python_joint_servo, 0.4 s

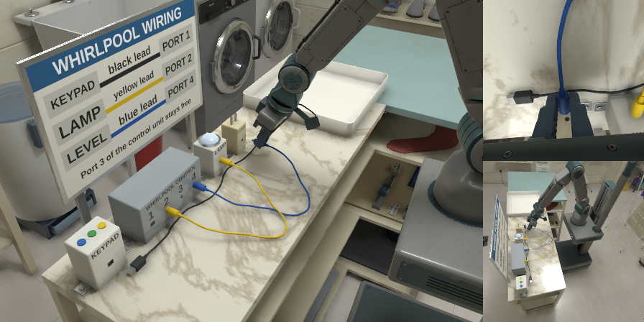R joints -17 22 -13 125 0 12 11, 543 32 59, 38 -4 -93, 9 100 -1, 14. Torso joints 484. Base. Camera 173 844 665, 37 -71 -60, -89 -46 0
arm.servo_j([-0.295, 0.381, -0.223, 2.175, 0.006, 0.213, 0.190])
arm.gripper.move(0.014)
torso.move(0.484)
base.move(0.000, 0.000, 0.000)

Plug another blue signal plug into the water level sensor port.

arm.servo_j([-0.245, 0.423, -0.177, 2.144, 0.016, 0.197, 0.148])
arm.gripper.move(0.000)
base.move(0.000, 0.000, -0.001)
